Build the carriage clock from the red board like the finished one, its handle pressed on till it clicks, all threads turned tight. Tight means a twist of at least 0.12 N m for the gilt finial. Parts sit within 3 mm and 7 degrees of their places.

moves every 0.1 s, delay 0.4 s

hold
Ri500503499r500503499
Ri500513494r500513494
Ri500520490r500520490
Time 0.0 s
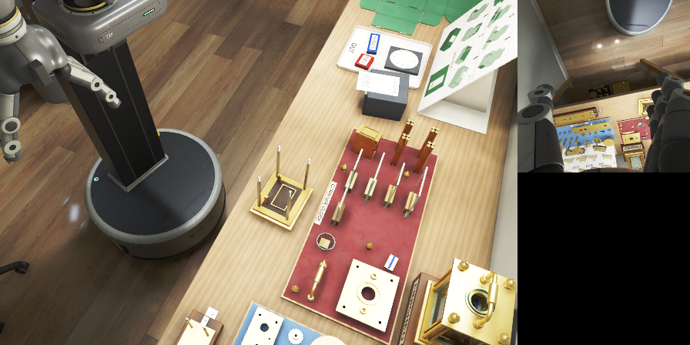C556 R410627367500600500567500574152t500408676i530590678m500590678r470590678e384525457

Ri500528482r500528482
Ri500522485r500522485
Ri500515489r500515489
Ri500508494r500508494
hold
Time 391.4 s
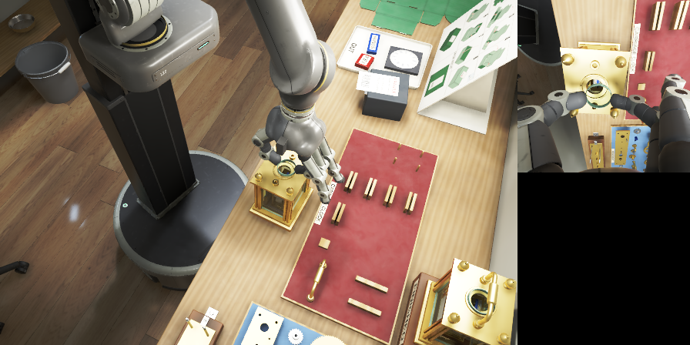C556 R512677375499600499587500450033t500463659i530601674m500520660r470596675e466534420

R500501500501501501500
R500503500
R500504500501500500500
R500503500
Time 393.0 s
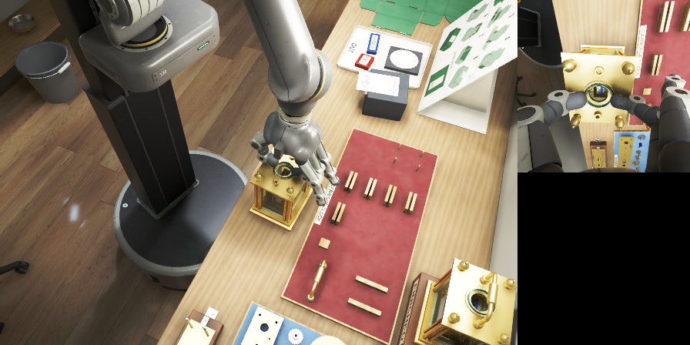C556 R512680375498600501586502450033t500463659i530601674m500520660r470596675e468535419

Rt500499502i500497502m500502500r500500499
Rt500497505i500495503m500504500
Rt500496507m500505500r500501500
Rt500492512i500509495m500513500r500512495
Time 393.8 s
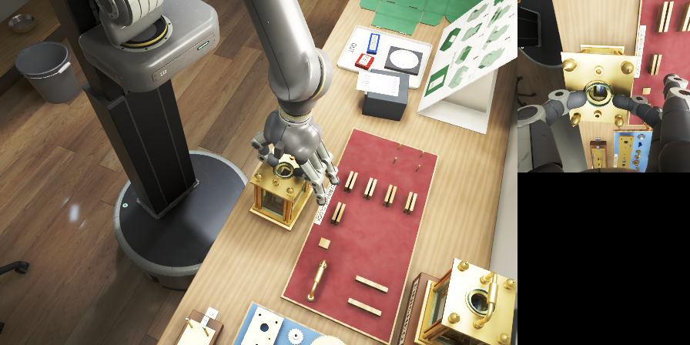C556 R512680375498600501586502450038t500463662i530599676m500524660r470596675e467535419

Rt500495501i500507494r500508493
R499507501i500505495m500499498r500506495
R499501500t500498498m500490497
R500491498t500497495i500504496m500488497
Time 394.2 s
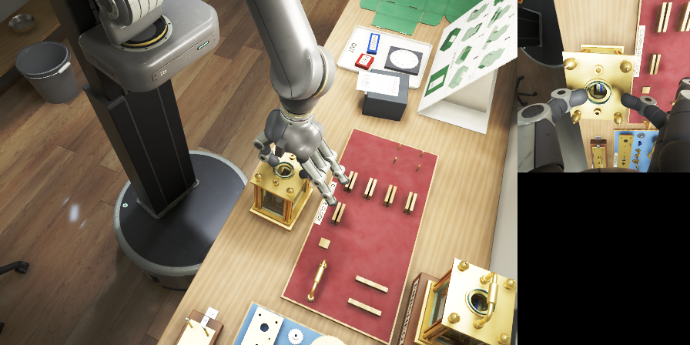C556 R512678375497600501586503450049t500463667i530618663m500536663r470617663e467535419

R503485487t500498496m500498500
R508484473t500504492i500504497m500499498r500502498
R512491462500499499500t500502497i500505496m500500499r500503497
R514497454500498499500t500508497m500495499
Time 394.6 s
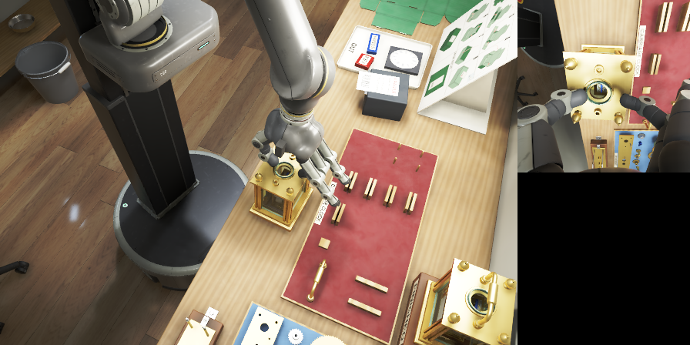C556 R512678375497600501586503450046t500462666i530620661m500532661r470621660e467535419

R514501451499498499500t500510500
R514504452499498499500t500498500m500500501
R515509453500497499500t500501499i500500499m500495499r500502498
R514514453t500504500i500502498m500499501r500504497
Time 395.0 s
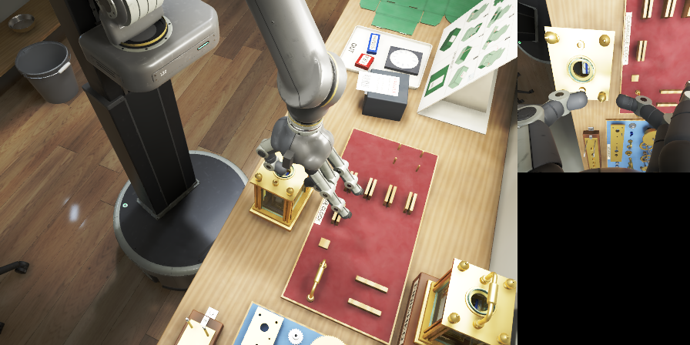C556 R517673359499600501587502451039t500465658i530623659m500527659r470621660e468538413

R513521457499498499500t500506499i500502498m500498500
R511529462499498499500t500502500
R508535471499498499500t500501499i500502498m500497499r500501499
R506538482t500499500i500503497m500499500r500501499
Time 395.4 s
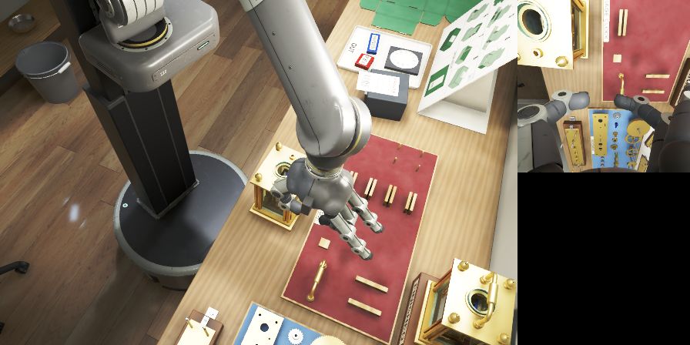C556 R523676338499600501589501454031t500469658i530621660m500523659r470621661e474549400

R503533491t500502499i500502498m500497499r500499501
R501524497t500502500i500505496m500502500r500500499
R500513500
R500505501m500502501r500501499
